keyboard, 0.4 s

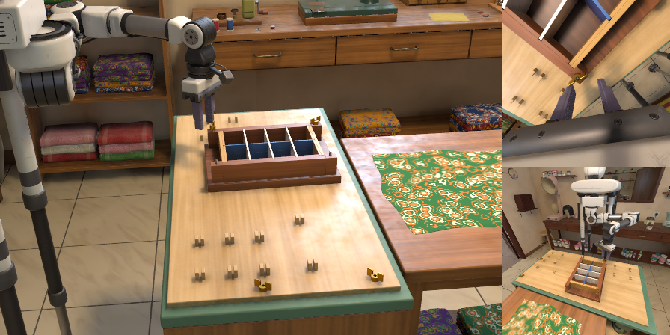R -133 639 1471, 0 100 -1, -48 -1 -88, 39. Base. Camera 743, -1 46 89, 100 2 0

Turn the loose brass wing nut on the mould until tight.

> d31 s16 q13
